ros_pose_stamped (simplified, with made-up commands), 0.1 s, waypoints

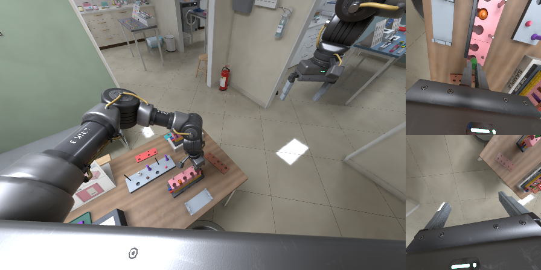R 561 -338 1315, 0 0 -100, 0 100 0, 110. L 440 56 964, 0 0 -100, 80 61 0, 9. Base. Camera 126 2 1618, 62 3 -78, 4 -100 0
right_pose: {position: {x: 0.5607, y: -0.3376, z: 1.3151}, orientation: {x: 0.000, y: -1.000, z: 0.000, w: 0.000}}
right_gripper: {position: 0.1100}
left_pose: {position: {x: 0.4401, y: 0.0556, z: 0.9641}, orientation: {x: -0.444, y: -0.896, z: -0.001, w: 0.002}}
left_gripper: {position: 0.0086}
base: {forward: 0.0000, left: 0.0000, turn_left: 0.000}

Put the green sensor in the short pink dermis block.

right_pose: {position: {x: 0.5604, y: -0.3369, z: 1.3154}, orientation: {x: 0.000, y: -1.000, z: 0.000, w: 0.000}}
left_pose: {position: {x: 0.4414, y: 0.0515, z: 0.9559}, orientation: {x: -0.441, y: -0.897, z: 0.001, w: -0.002}}
left_gripper: {position: 0.0000}
